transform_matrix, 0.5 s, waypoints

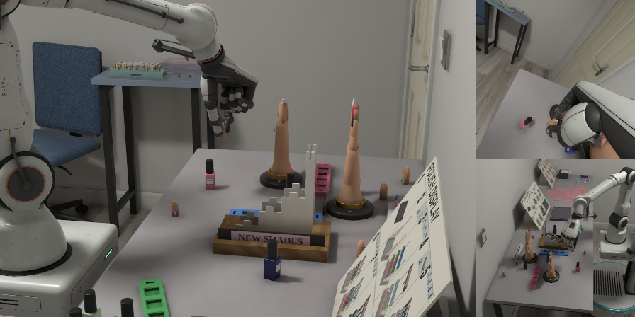R 387 378 175, -1 0 -100, 35 94 0, 1, tips 22 52 176, 22 85 178, 9 64 89, -14 61 79, -31 59 72. Base. Camera 696 -1104 627, -17 93 -33, 98 18 -1
matrix: -0.936 0.352 -0.009 0.387 0.352 0.936 -0.002 0.378 0.008 -0.005 -1.000 0.175; gripper: 0.001; thumb: 0.022 0.052 0.176; index: 0.022 0.085 0.178; middle: 0.009 0.064 0.089; ring: -0.014 0.061 0.079; little: -0.031 0.059 0.072
base: 0.000 0.000 0.000

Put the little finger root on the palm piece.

matrix: -0.665 0.747 0.001 0.425 0.747 0.665 0.000 0.405 0.000 0.001 -1.000 0.203; gripper: 0.000; thumb: 0.023 0.062 0.174; index: 0.024 0.076 0.175; ring: -0.015 0.062 0.079
